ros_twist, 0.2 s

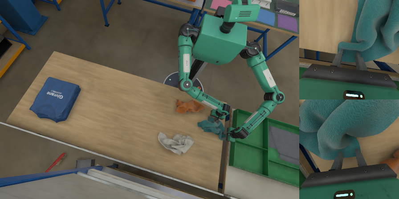R 513 221 816, 9 0 -100, -9 -100 -1, 37. L 644 335 816, 1 -14 -99, -100 -1 -1, 37. Base. Camera 1046 -322 2123, -38 -4 -93, -28 96 8

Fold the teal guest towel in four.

right_twist: {linear: {x: 0.000, y: 0.000, z: -0.002}, angular: {x: 0.00, y: 0.00, z: 0.00}}
right_gripper: {position: 0.037}
left_twist: {linear: {x: -0.001, y: -0.001, z: -0.002}, angular: {x: 0.00, y: 0.00, z: 0.00}}
left_gripper: {position: 0.037}
cmd_vel: {linear: {x: 0.000, y: 0.000}, angular: {z: 0.00}}
